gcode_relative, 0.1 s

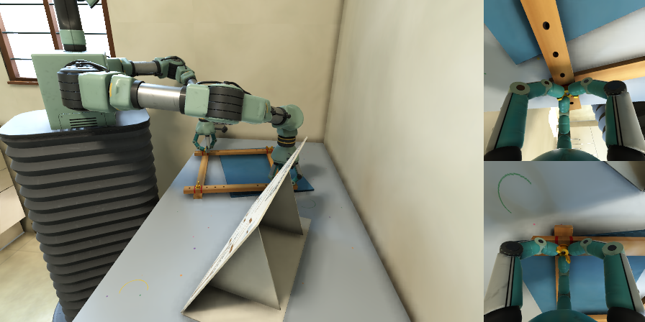R 612 -313 39, 0 0 -100, -66 75 0, 14, tips 0 -17 131, 13 8 133, -11 5 131. L 459 110 29, -1 1 -100, -10 -99 -1, 10, tips 0 15 131, 8 -5 130, -12 -8 132. Base. Camera 131 -1026 500, 38 83 -41, 91 -40 1

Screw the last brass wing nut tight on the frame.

T1 G91 G1 X0.6 Y-0.1 Z-0.1 A0.0 B0.0 C-12.6 S0.0
T2 G91 G1 X0.0 Y0.0 Z0.0 A0.0 B0.0 C0.0 S0.1
